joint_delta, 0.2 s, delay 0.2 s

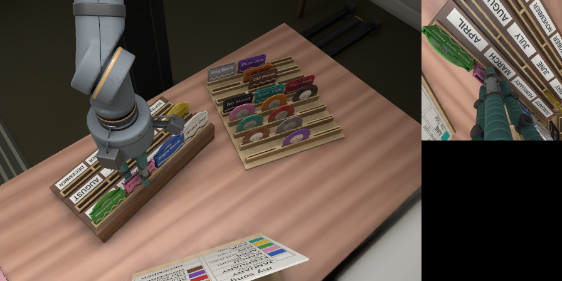R joints 13 26 60 79 -13 48 28, 559 -318 101, 0 0 -100, -98 -19 0, 26. Torso joints 858. Base. Camera 922 -416 764, -43 33 -84, 61 79 0

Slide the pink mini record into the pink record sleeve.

R483507420541485548519500 B500500500
